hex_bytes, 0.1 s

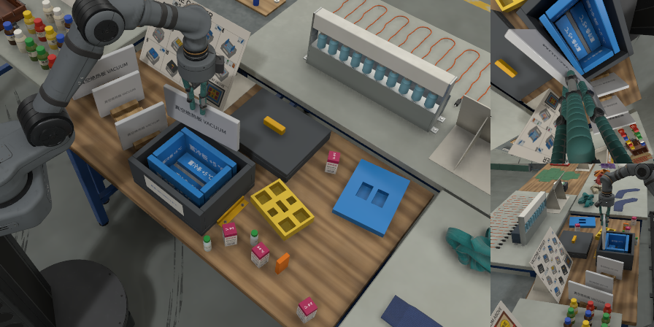R -113 1075 986, -1 100 0, -54 0 -84, 24. Base. Camera 1345, 1 81 59, 100 -2 0

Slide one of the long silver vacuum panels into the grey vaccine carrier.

87E7F48157F3804889DA7800800800
